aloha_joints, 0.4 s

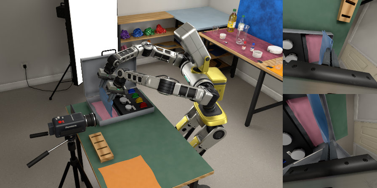R joints 109 17 -109 58 -86 73 -62, 649 -140 188, 40 -6 -91, 90 23 38, 3. L joints 114 10 -113 67 -79 66 158, 605 34 187, 41 -6 -91, 89 23 38, 3. Torso joints 313. Base. Camera 680 1432 1130, -16 -83 -54, -98 17 3
[1.989, 0.177, -1.971, 1.169, -1.371, 1.157, 2.752, 0.02, 1.904, 0.291, -1.901, 1.008, -1.494, 1.270, -1.076, 0.03, 0.313, 0.000, 0.000, 0.000]

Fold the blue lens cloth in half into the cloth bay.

[1.917, 0.005, -1.984, 0.914, -1.420, 1.117, 2.730, 0.05, 1.830, 0.272, -1.880, 0.802, -1.516, 1.158, -1.258, 0.00, 0.313, 0.000, 0.000, 0.000]
